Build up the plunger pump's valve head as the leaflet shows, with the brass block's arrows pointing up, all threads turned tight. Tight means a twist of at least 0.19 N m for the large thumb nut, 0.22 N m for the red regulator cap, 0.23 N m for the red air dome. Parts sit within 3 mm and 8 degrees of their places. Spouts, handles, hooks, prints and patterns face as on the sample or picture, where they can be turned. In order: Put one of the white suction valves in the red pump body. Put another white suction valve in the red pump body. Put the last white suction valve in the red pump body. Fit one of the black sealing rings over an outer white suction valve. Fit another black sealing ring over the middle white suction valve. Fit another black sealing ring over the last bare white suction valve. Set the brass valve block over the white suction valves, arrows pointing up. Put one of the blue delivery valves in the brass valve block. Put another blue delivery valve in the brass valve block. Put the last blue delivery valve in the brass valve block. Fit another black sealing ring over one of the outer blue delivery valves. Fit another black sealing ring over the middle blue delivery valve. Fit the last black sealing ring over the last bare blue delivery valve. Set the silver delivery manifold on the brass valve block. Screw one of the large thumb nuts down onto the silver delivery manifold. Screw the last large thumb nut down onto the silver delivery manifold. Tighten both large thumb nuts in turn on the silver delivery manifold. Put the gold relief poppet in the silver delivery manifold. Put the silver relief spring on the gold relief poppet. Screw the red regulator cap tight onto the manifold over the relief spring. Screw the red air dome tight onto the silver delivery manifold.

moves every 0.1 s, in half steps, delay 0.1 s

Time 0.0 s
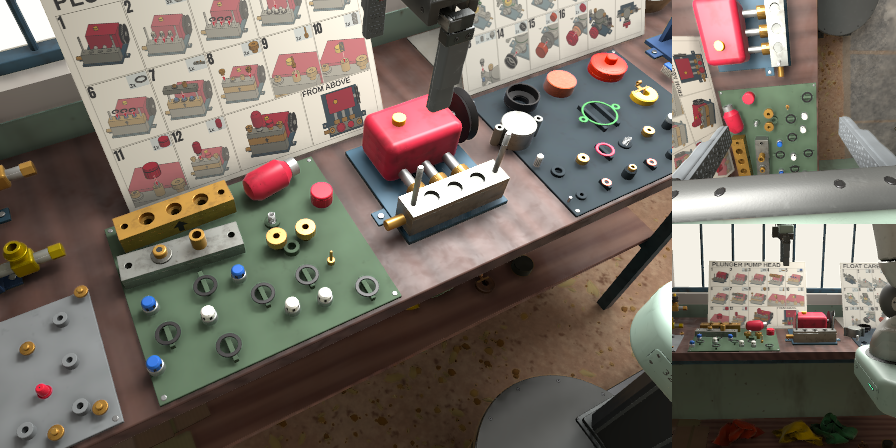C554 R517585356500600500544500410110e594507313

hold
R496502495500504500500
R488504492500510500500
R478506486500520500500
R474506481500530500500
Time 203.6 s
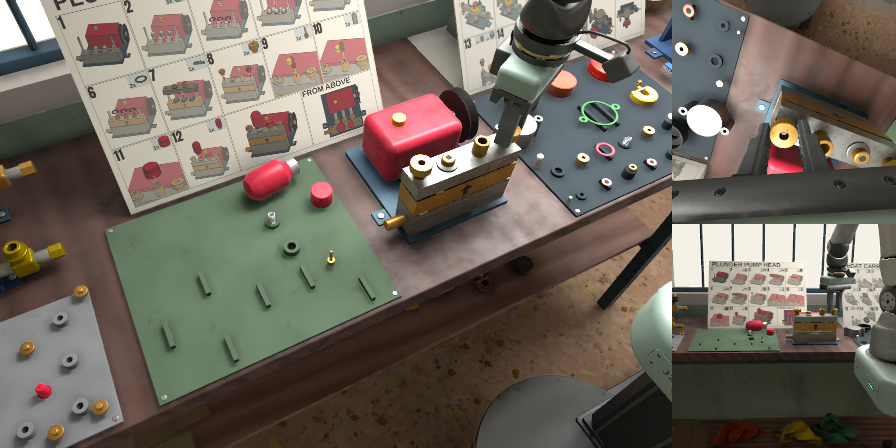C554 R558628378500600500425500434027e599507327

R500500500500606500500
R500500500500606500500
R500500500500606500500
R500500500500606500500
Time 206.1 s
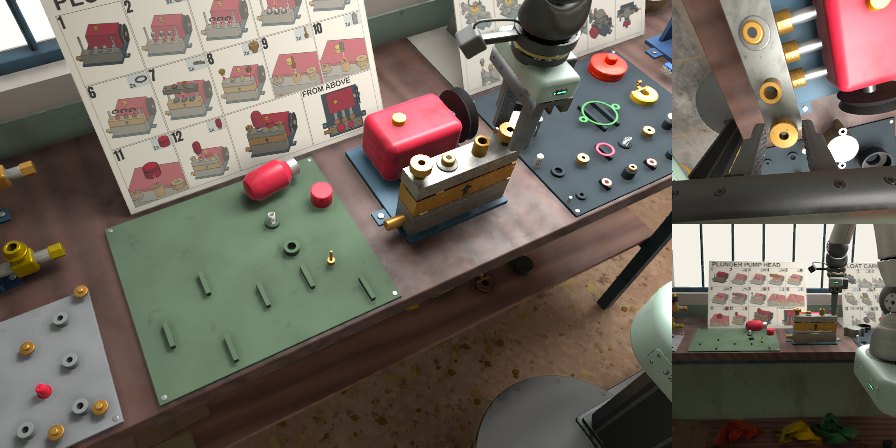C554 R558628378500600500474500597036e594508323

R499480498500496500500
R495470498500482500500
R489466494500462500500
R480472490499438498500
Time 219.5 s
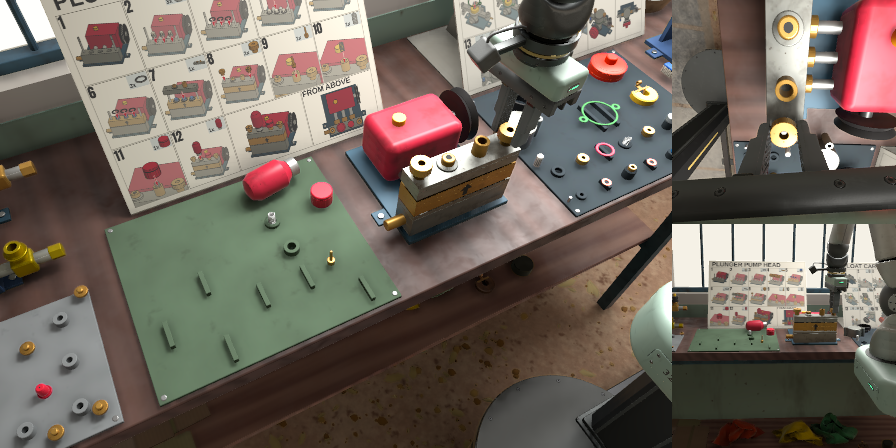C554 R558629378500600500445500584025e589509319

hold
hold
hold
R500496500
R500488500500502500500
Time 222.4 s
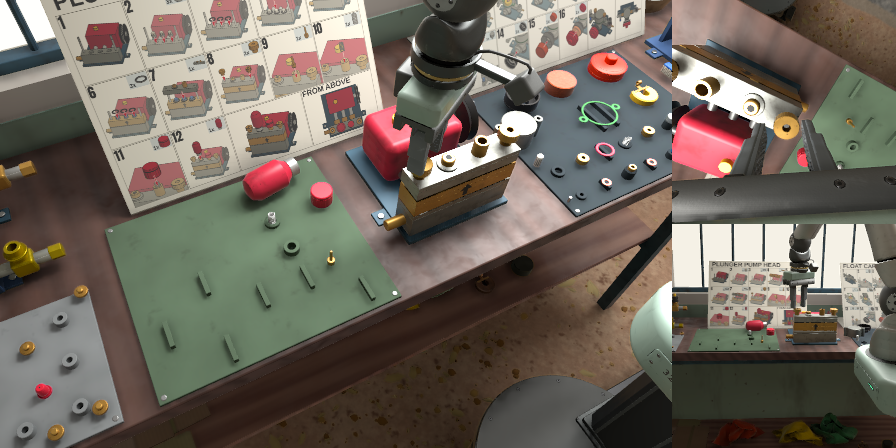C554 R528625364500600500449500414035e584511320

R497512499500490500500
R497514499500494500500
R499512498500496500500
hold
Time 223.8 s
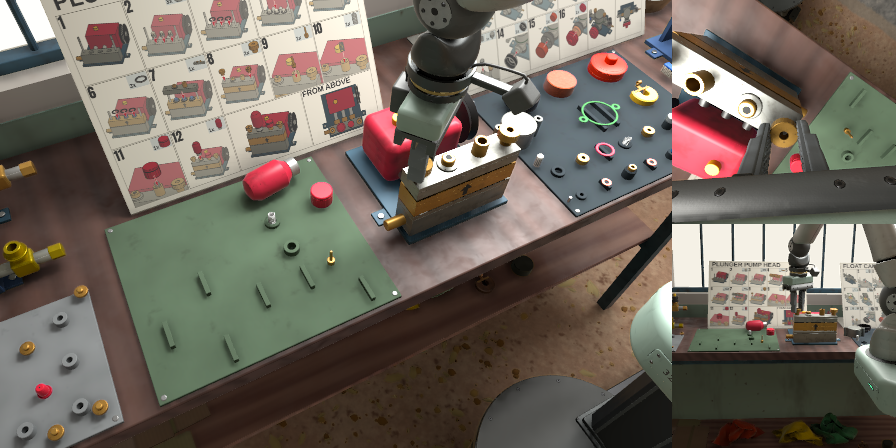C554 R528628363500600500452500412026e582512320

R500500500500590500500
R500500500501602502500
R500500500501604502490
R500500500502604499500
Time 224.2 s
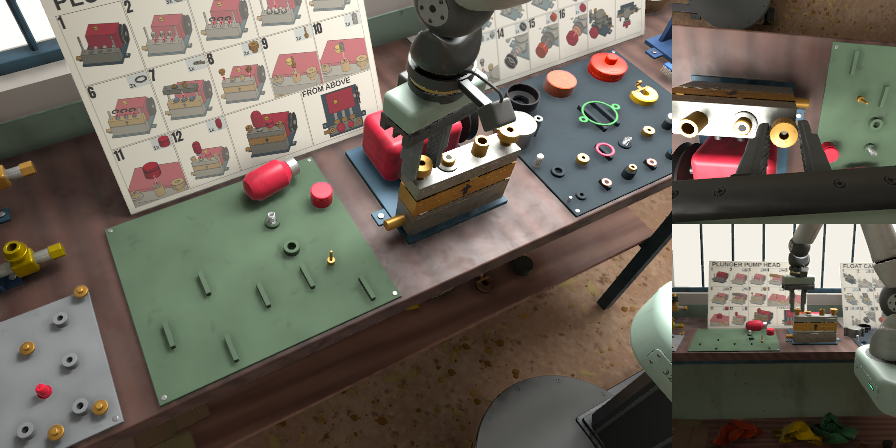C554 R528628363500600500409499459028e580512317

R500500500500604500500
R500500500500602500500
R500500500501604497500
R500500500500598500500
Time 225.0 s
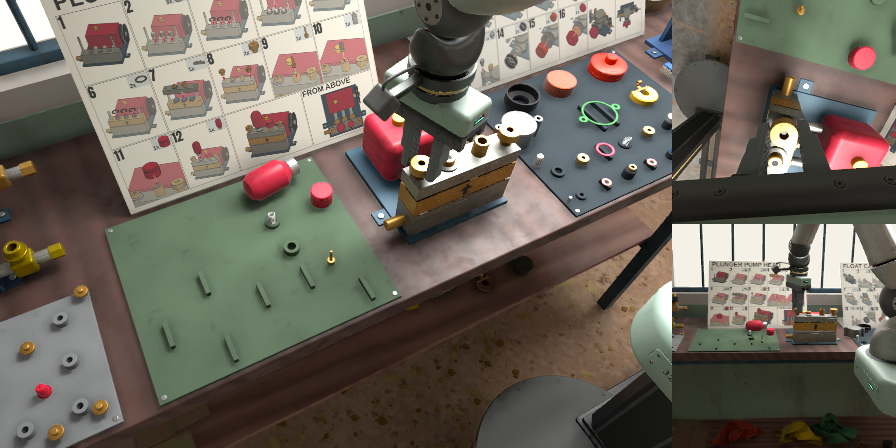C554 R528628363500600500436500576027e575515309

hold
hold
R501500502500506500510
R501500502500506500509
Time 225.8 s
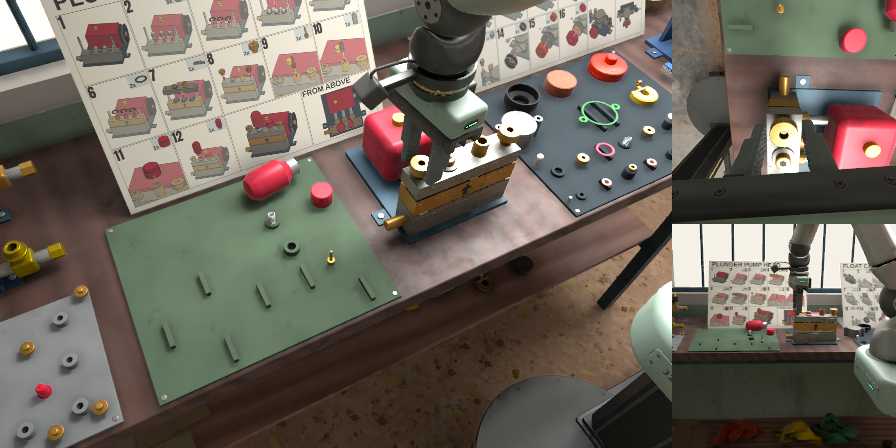C554 R528627364500600500446500584036e575514308

R475468483500488500500
R459484477500478500500
R449508471500470500500
R448524469502468499500
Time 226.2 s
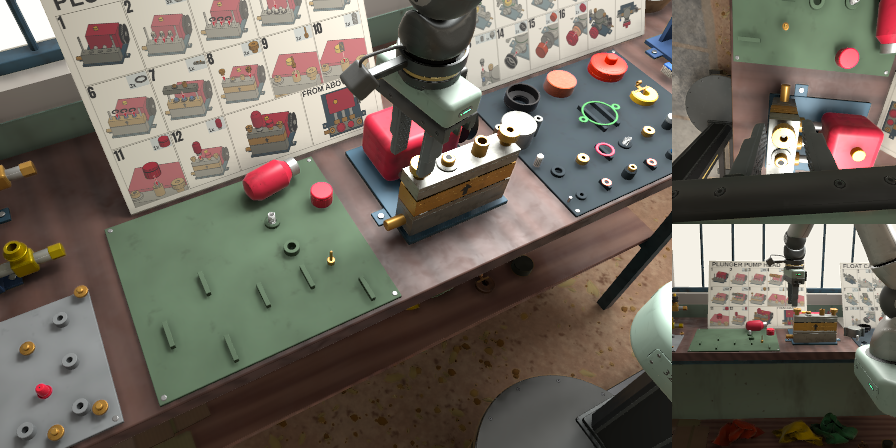C554 R522622360500600500438500579036e576514307

R452528472500466500500
R455530474500466500500
R456532476500468500500
R457536474500468500500
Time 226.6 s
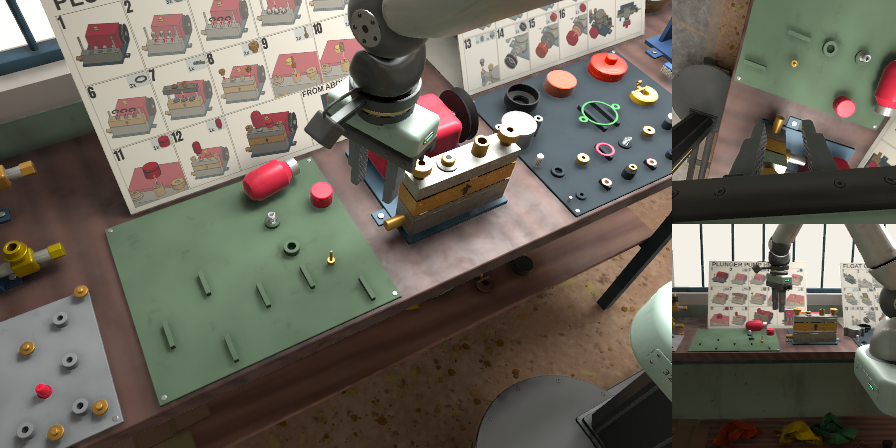C554 R510629353500600500418500557036e567520306

R460540475500468500500
R464540479498472501500
R471542485499478503500
R484536490501486502500
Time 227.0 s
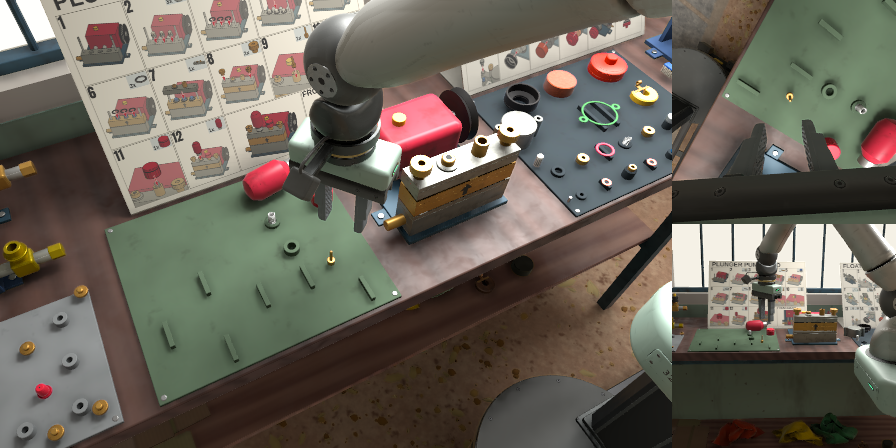C554 R501638348500600500407500538036e559525306

R493526494500492500500
R497514499
hold
R500500500
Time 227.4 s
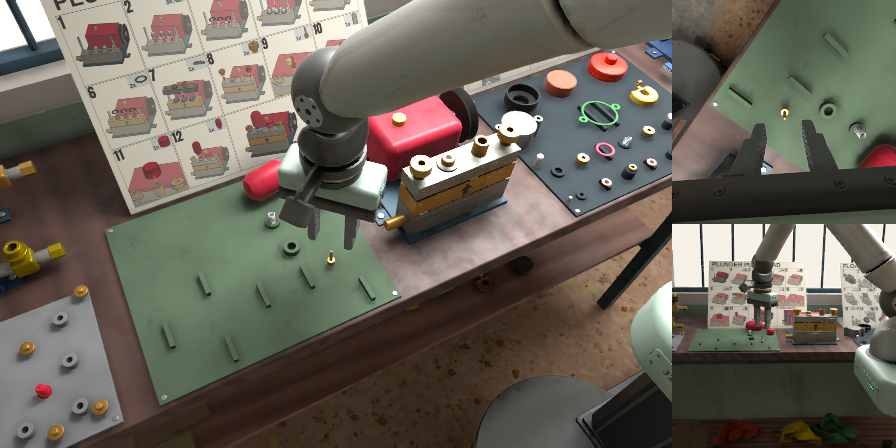C554 R500643347500600500405500532036e557527307

hold
R500502500500500500476
R500510500
R500524500
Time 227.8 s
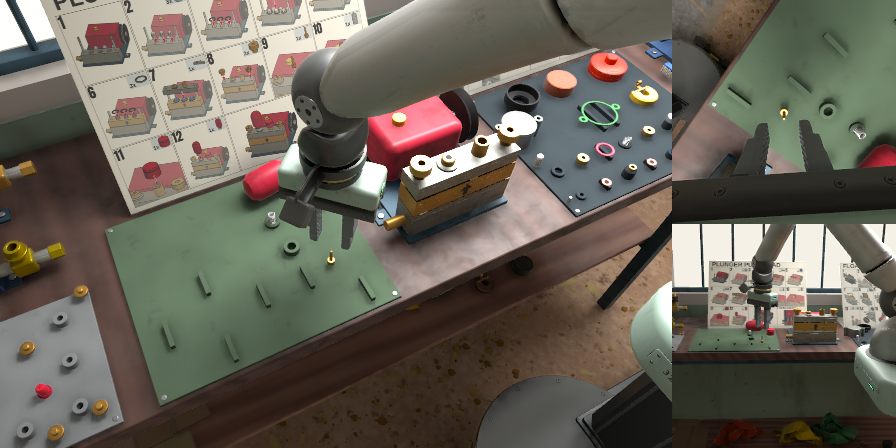C554 R500644347500600500405500532012e557527307

R500532500
R500532500
R500524500
R500518500
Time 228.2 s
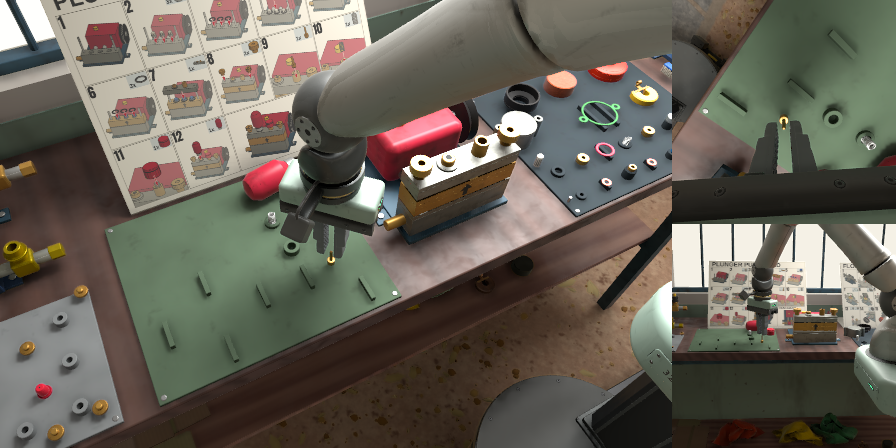C554 R500650347500600500405500532012e554530307

R500510500
hold
hold
R499500498500500500488
hold
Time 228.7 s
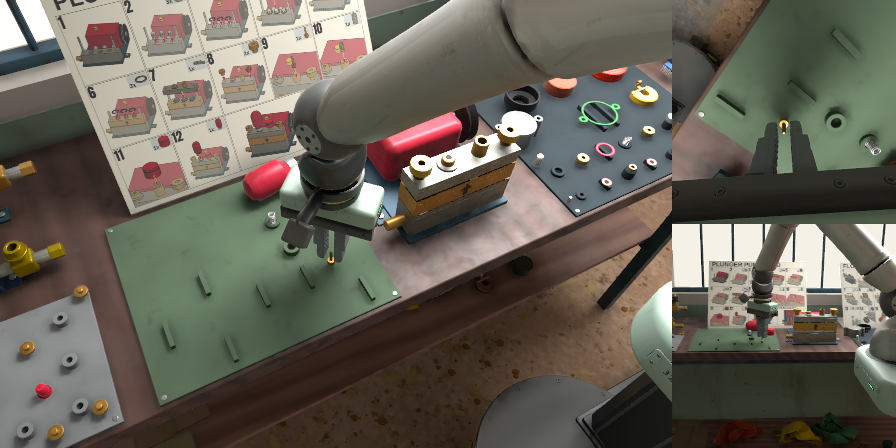C554 R500652347500600500405500532012e553531308

hold
hold
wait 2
R500486500
R503466501
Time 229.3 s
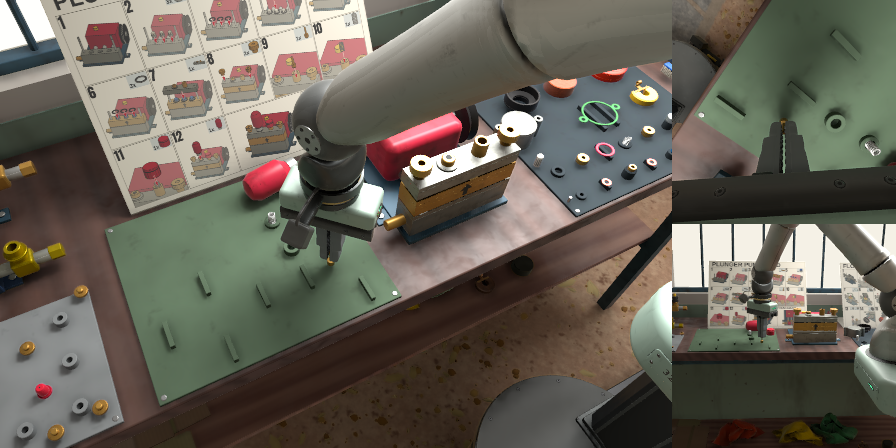C554 R500651347500600500405500532003e553531307

R505442502500508500500
R509422505500516500500
R521410512500522500500
R535408519500528500500
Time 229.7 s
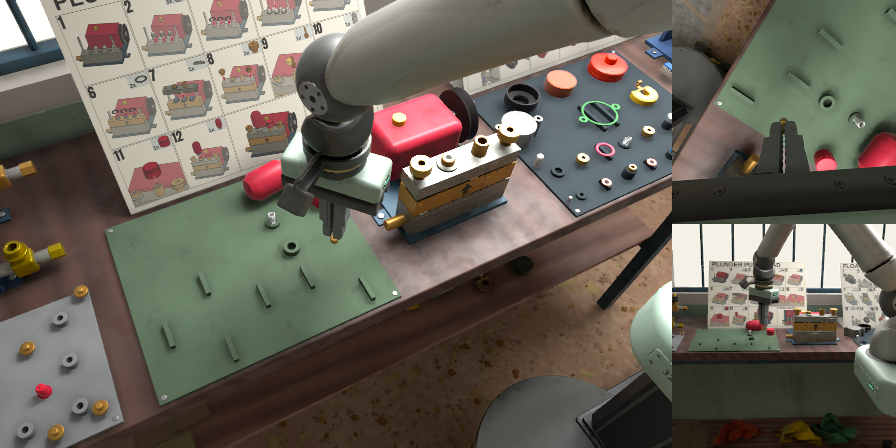C554 R502634348500600500409500543003e562523305

R550418527500532500500
R562432535501534497500
R571448540499536498500
R577462542500536500500
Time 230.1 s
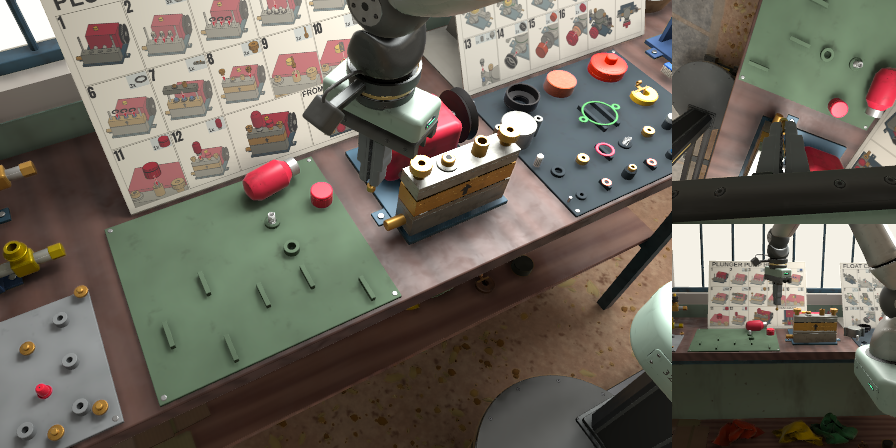C554 R516619356500600500424500565003e576514306

R583474545500534500500
R585482546499534498500
R588488547501532497500
R585494546502530499500
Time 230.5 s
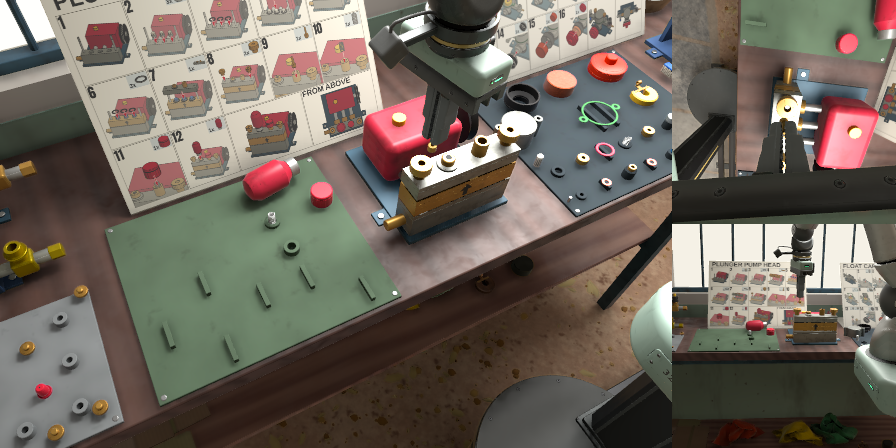C554 R532614365500600500441500581003e585510309

R574504541500524500500
R559514532500516500500
R535520519502510499500
R518520509
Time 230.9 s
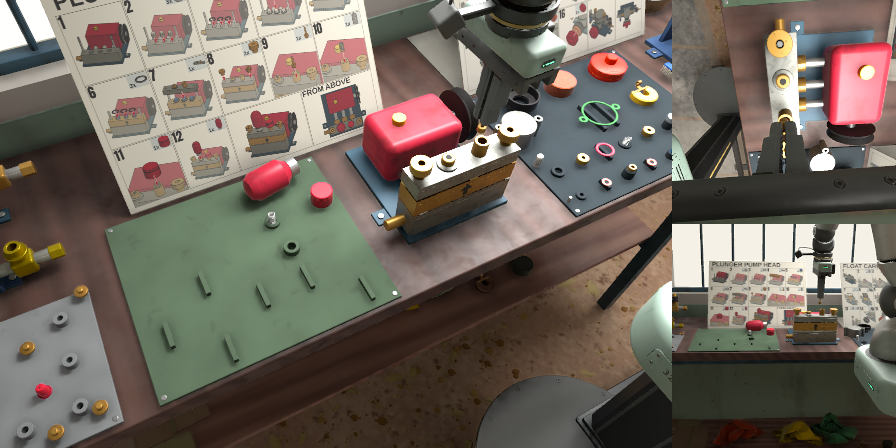C554 R547616373499600500455500589003e593507312

R506512504499502498500
R501504502
hold
hold
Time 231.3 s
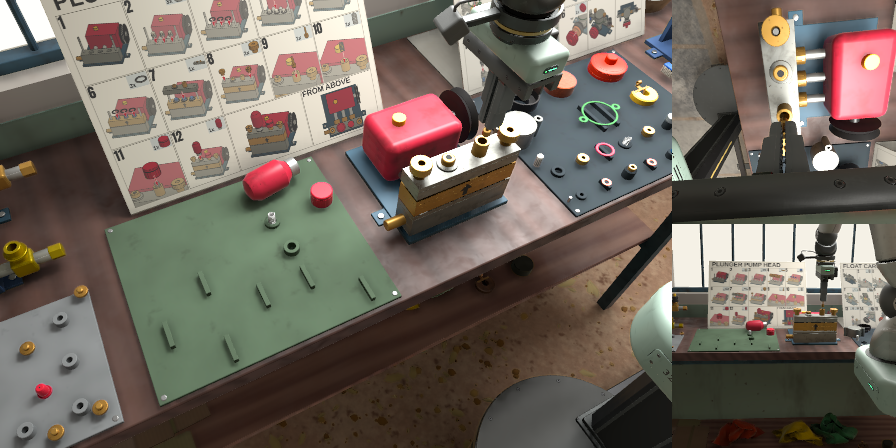C554 R549618374500600500456500590003e591508313

hold
R498502501
R498506501
R500508500
R500510500
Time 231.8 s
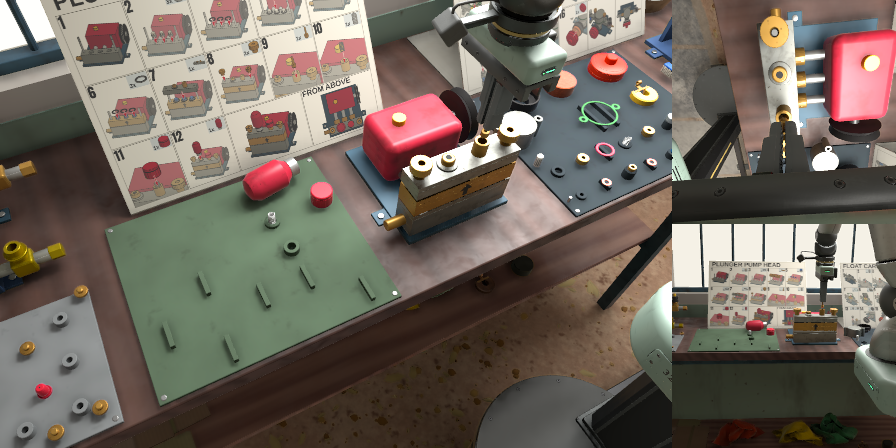C554 R548619374500600500456500590003e590508313

R500512500
R499512498
R499510498
R500510500501500502500
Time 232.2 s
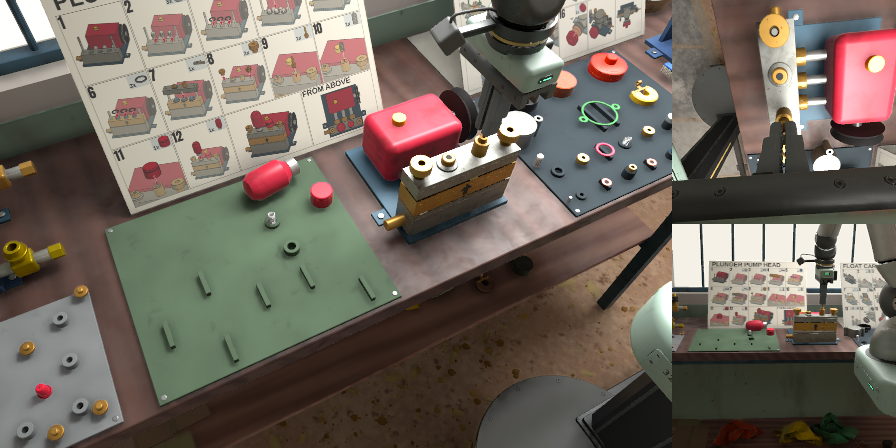C554 R548622374500600500456500590003e587509313

R501510502
R500510500
R500510500
R500510500
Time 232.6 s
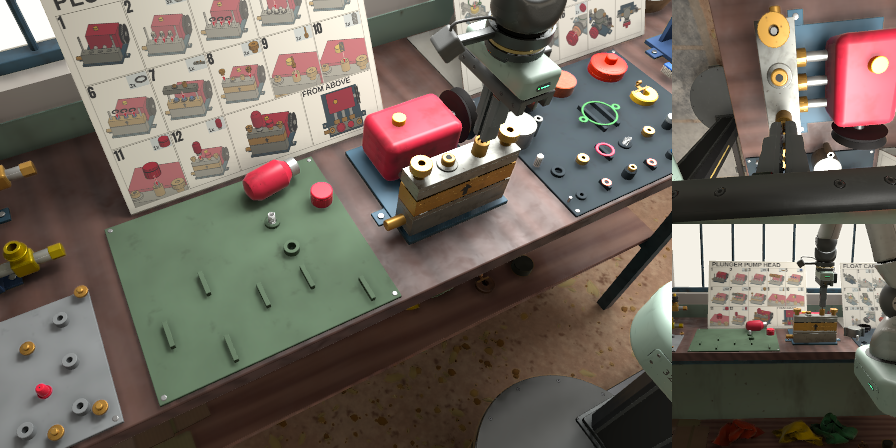C554 R548624374500600500456499590003e586509313

R500510500
R500510500
R500506500
hold
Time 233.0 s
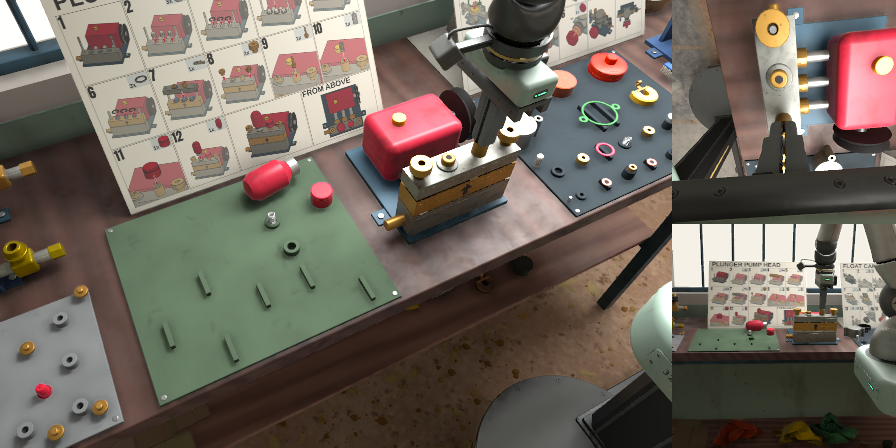C554 R548626374500600500456499590003e585510313

R500502500
hold
R500502500500500500510
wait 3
R500500500
R500492500
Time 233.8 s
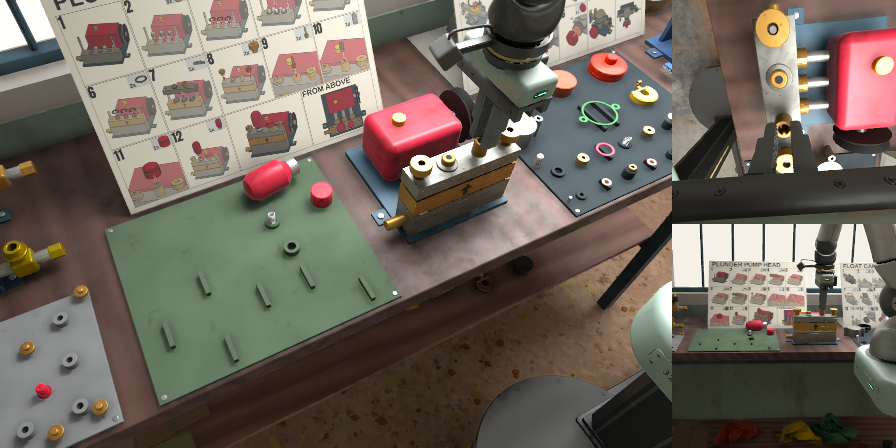C554 R548626374500600500456499590013e585510313

R497482499
R479474497
R455472494
R431482490
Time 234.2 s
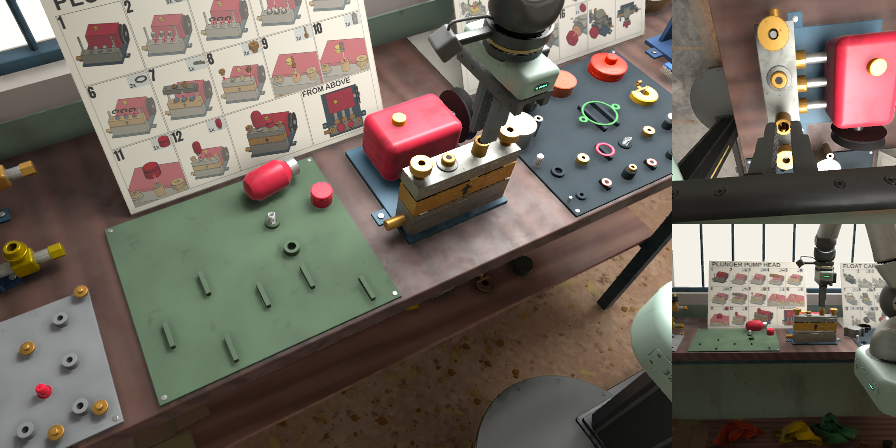C554 R545622373499600500456499590013e585510312

R415496487
R406508486
R404512487
R406514486
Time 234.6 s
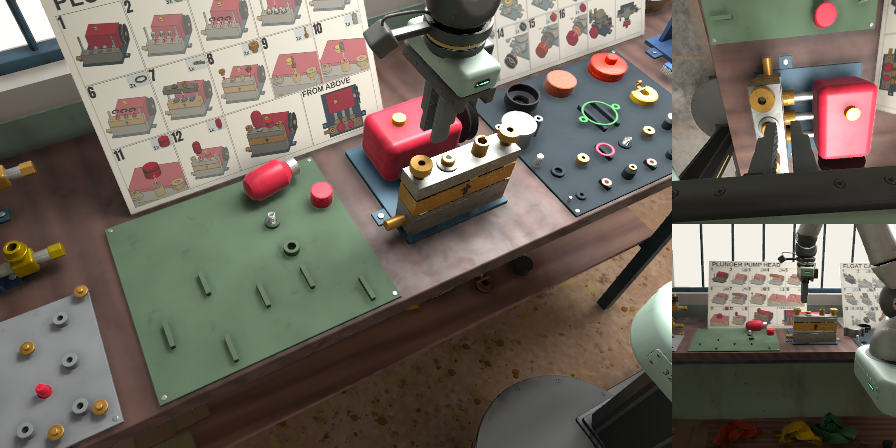C554 R526621371500600500456500590013e572516310

R406518486
R406522488
R406524488
R408528487
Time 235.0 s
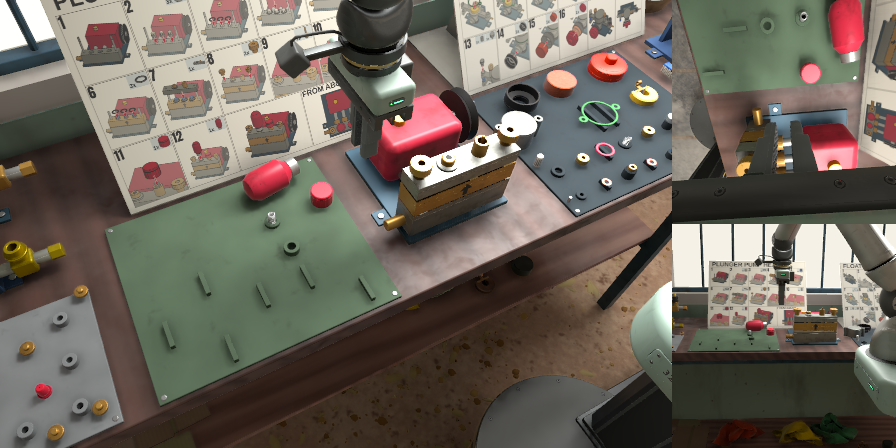C554 R505625368500600500456500590013e558526309

R412536486
R420544489
R430550491
R448554493
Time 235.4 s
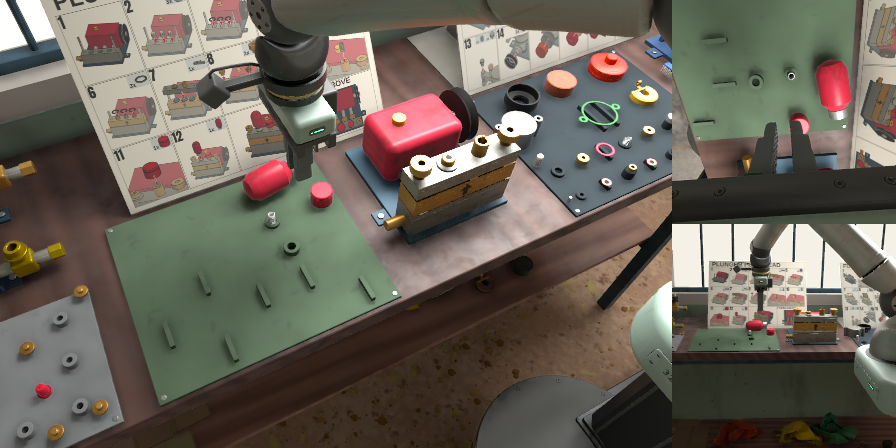C554 R486634365500600500456500590013e546539310

R467552495
R484538499
R496524500
R500512500
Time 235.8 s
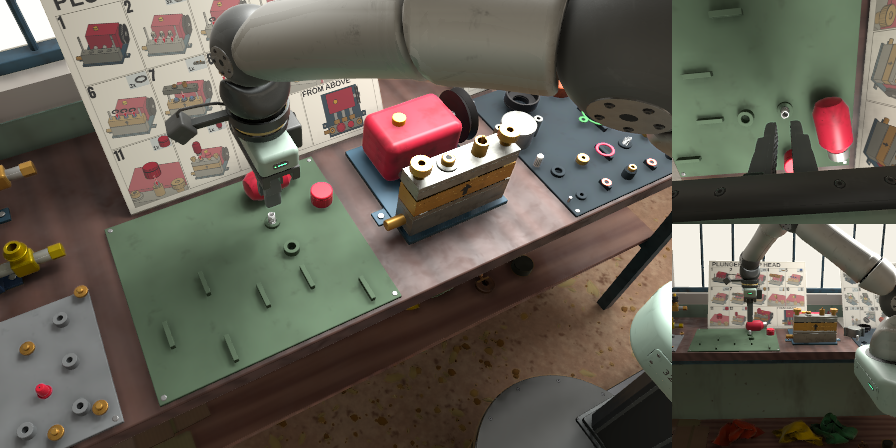C554 R479644364500600500456500590013e541545311

hold
hold
hold
R500514500500500500505
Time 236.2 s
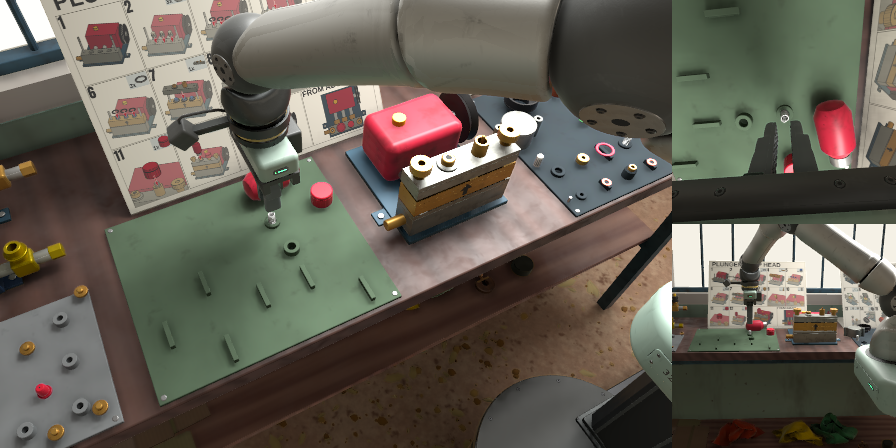C554 R479645364500600500456499590013e541546311

R498528501
R499532503
R501532502
R500526500
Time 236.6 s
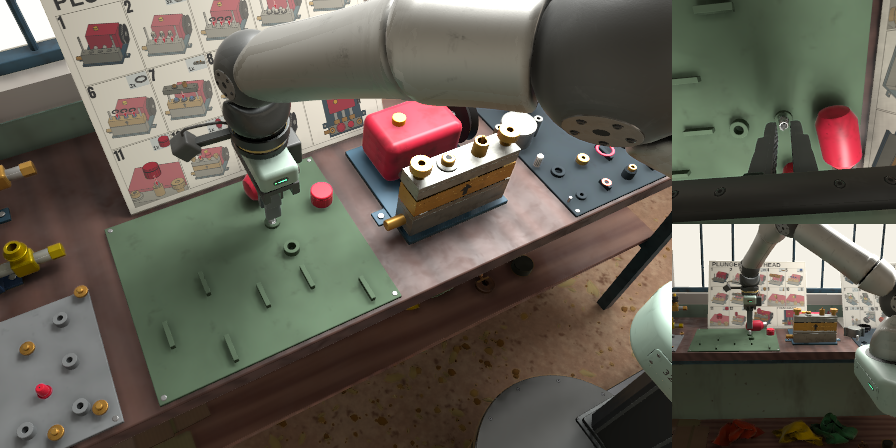C554 R479652364500600500456499590013e539549312

R500518500
R500508500
hold
hold
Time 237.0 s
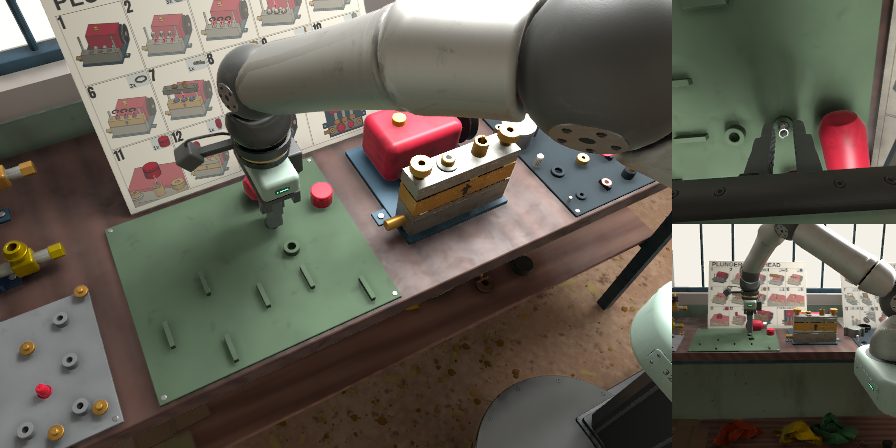C554 R479654364500600500456499590018e538550312

hold
hold
R500500500500500500491
hold
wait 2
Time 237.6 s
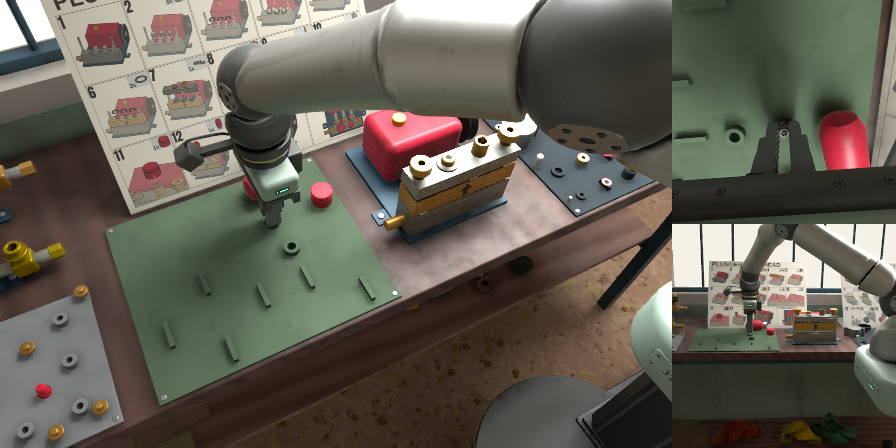C554 R479654364500600500456499590010e538550312

hold
R500500500500500500497
R500500500500500500506
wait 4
R500488500
R502472499
R509450500
R519434502
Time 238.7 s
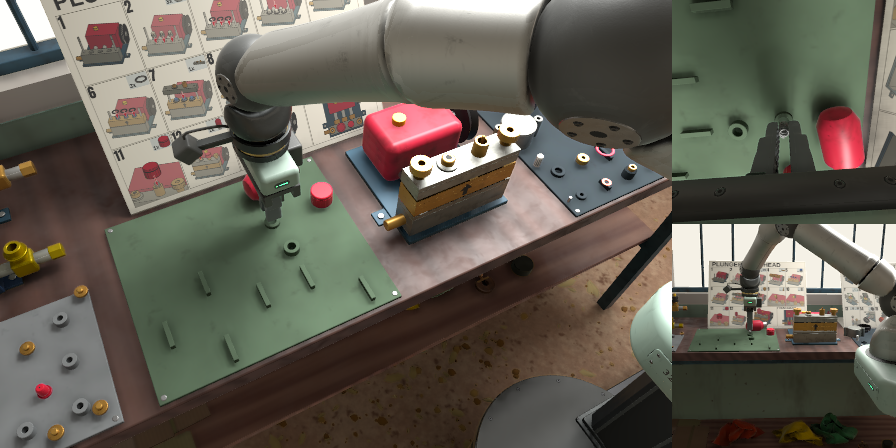C554 R480648364499600500456499590010e540546311

R538426507499500498500
R559428508
R573440510
R582450511
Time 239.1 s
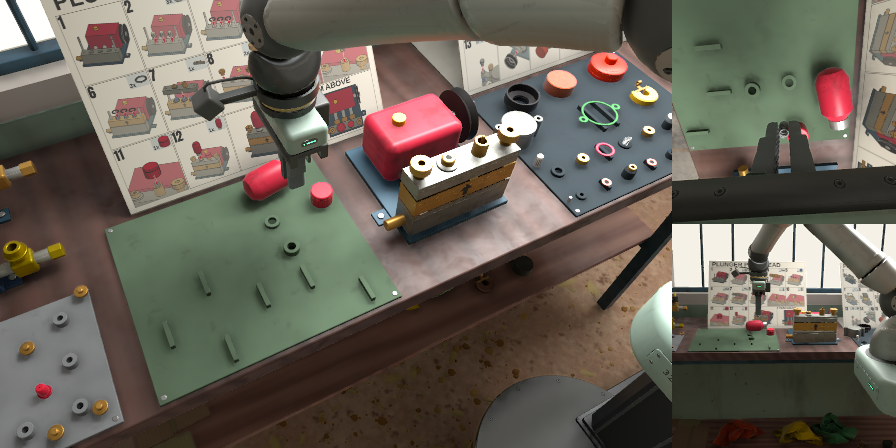C554 R492633366500600500456500590010e550533310

R587458513
R589464512
R592472513
R594474514
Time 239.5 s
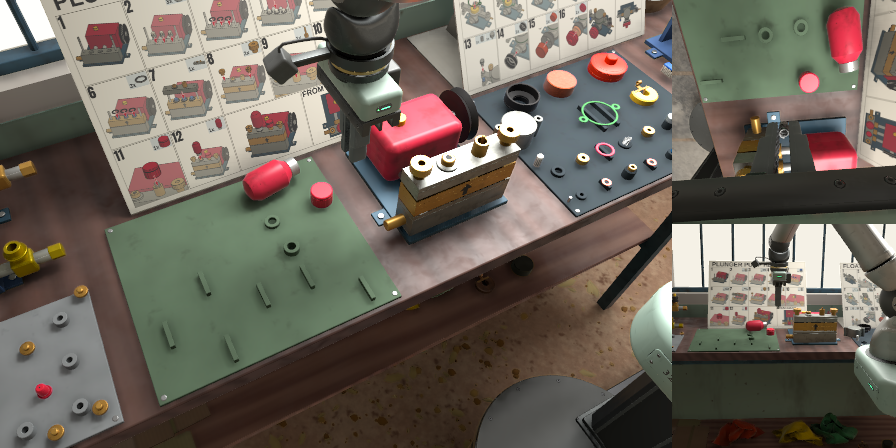C554 R512624369500600500456500590010e564521309

R594476514
R592478513
R592480513
R589482512
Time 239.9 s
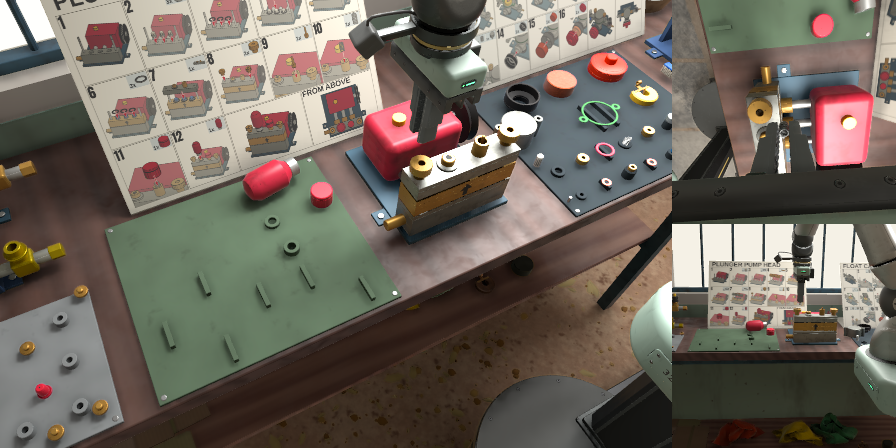C554 R533619372500600500456500590010e579512311

R578486510
R560494510
R541502508
R524506504
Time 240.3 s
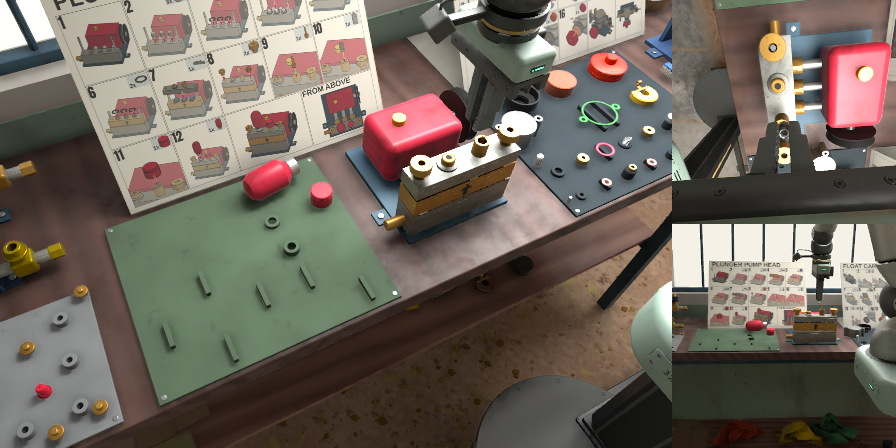C554 R547618373500600500456500590010e590508312

R512504501
hold
hold
R498502501
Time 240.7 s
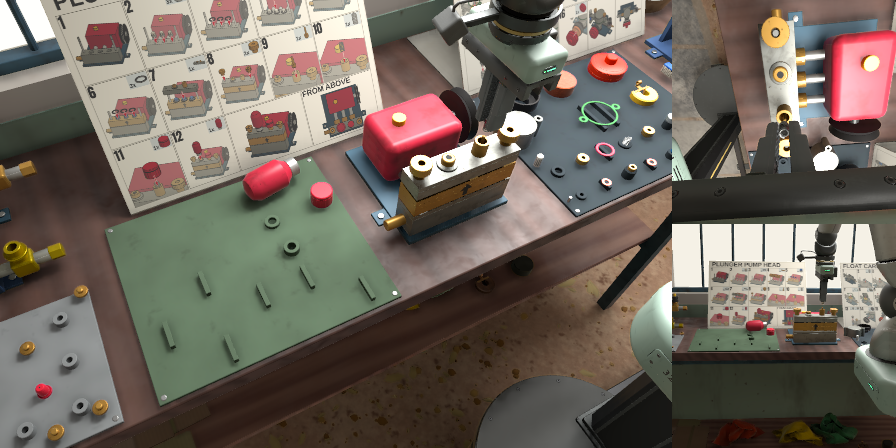C554 R548618374500600500456500590010e590508313

R498504501
R500506500
R500508500
R500510500
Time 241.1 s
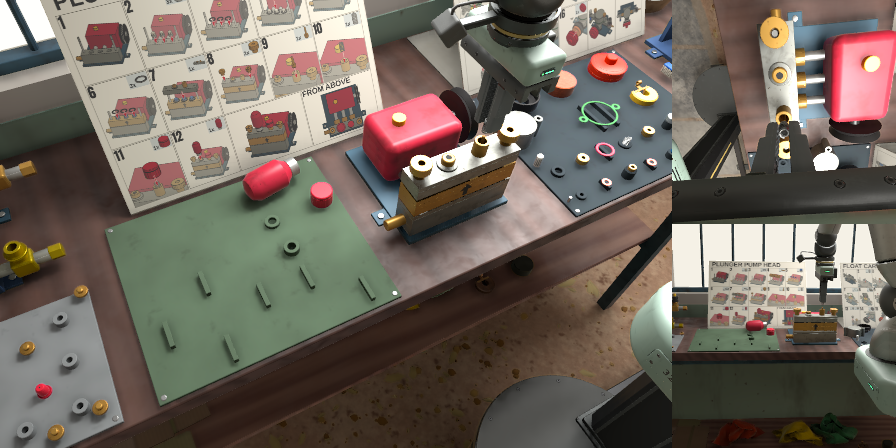C554 R548620374500600500456500590010e589508313

R500510500
R500510500
R499510498
R500510500
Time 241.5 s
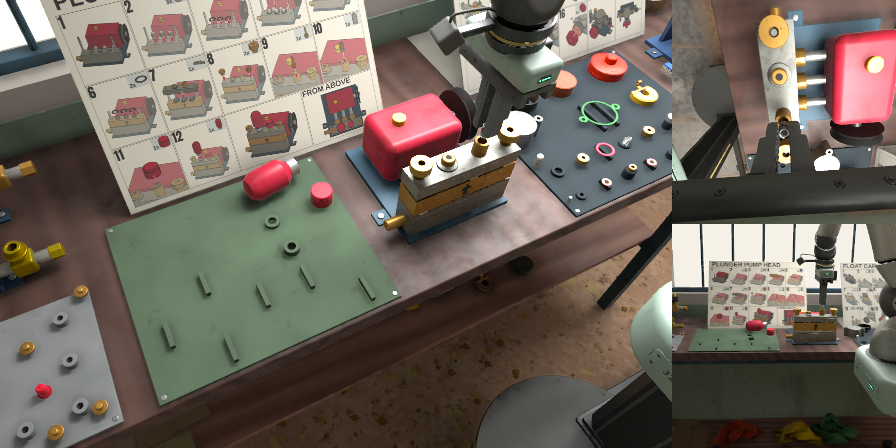C554 R548622374500600500456500590010e587509313

R500510500
R500510500
R500510500
R500510500
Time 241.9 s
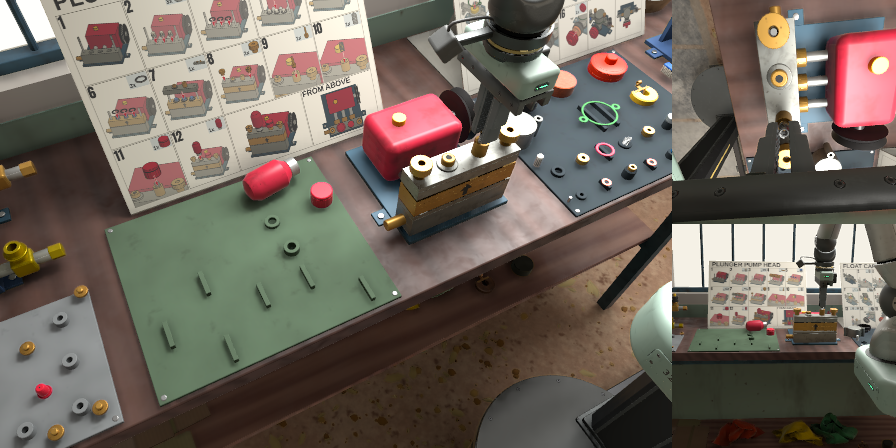C554 R548624374500600500456500590010e586510313

R500510500
R500508500
R500506500
hold
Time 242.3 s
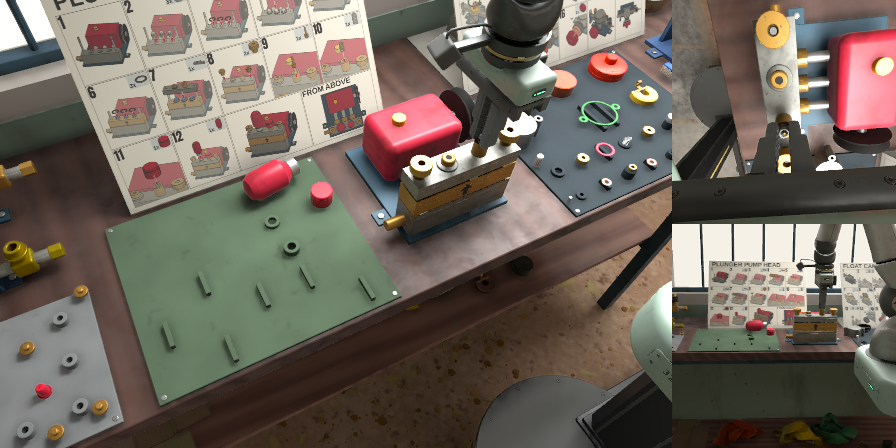C554 R548626374500600500456500590010e584510313

hold
R500500500
hold
hold
hold
R500500500500500500530
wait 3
